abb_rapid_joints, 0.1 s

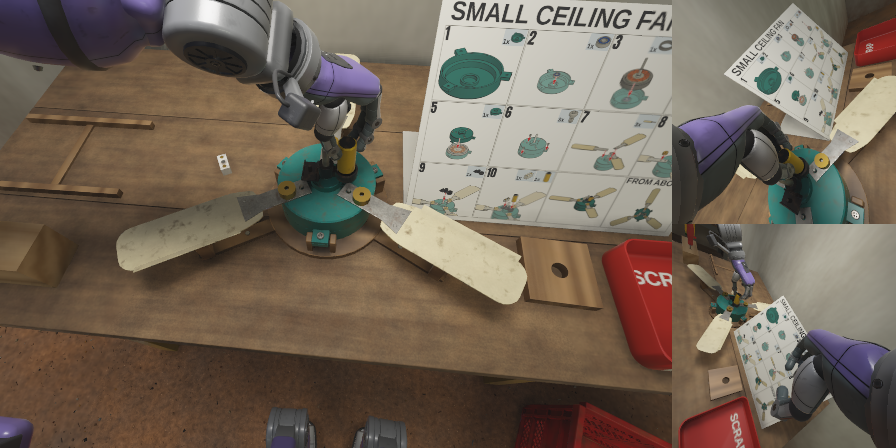R joints 96 104 -45 106 123 -80 -33, 364 -415 323, 0 -1 -100, 74 67 0, 16, tips 17 25 106, 17 69 108, 6 44 74, -10 40 66. L joints 134 41 -113 125 63 -45 53, 449 20 151, 0 -1 -100, -71 71 -1, 17, tips 14 -30 124, 24 -62 125, 6 -63 125, -10 -44 56. Torso joints 407. Base. Head 6 61. Camera 159 6 469, 48 5 -88, 10 -100 0
T_ROB_R: MoveAbsJ [96.2,103.5,-44.8,106.4,122.5,-80.1,-33.2], vmax, fine, tool0;
T_ROB_R: g_MoveTo 15.8;
T_ROB_R: Set_thumb [16.7,25.3,106.2];
T_ROB_R: Set_index [17.3,68.7,107.9];
T_ROB_R: Set_middle [6.3,43.5,74.0];
T_ROB_R: Set_ring [-9.9,40.5,66.0];
T_ROB_L: MoveAbsJ [134.3,40.6,-113.2,125.4,62.8,-45.3,53.3], vmax, fine, tool0;
T_ROB_L: g_MoveTo 17.2;
T_ROB_L: Set_thumb [13.7,-30.4,123.7];
T_ROB_L: Set_index [23.5,-62.5,125.3];
T_ROB_L: Set_middle [6.0,-62.8,125.3];
T_ROB_L: Set_ring [-10.2,-43.5,55.8];
Set_torso [407.3];
Set_base [0.0,0.0,0.0];
Set_head [5.6,61.3];

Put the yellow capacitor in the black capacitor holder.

T_ROB_R: MoveAbsJ [96.1,103.6,-44.9,106.5,122.5,-80.0,-33.2], vmax, fine, tool0;
T_ROB_R: g_MoveTo 16.1;
T_ROB_R: Set_thumb [16.6,25.3,106.1];
T_ROB_R: Set_index [17.3,68.6,107.9];
T_ROB_R: Set_middle [6.3,43.1,73.6];
T_ROB_R: Set_ring [-9.9,40.5,66.1];
T_ROB_L: MoveAbsJ [133.0,40.8,-113.9,125.3,60.6,-44.3,54.3], vmax, fine, tool0;
T_ROB_L: g_MoveTo 2.4;
T_ROB_L: Set_thumb [14.7,-48.4,117.7];
T_ROB_L: Set_index [21.9,-52.6,122.2];
T_ROB_L: Set_middle [5.7,-53.9,121.9];
T_ROB_L: Set_ring [-10.2,-43.6,55.8];
Set_base [-0.2,0.1,0.0];
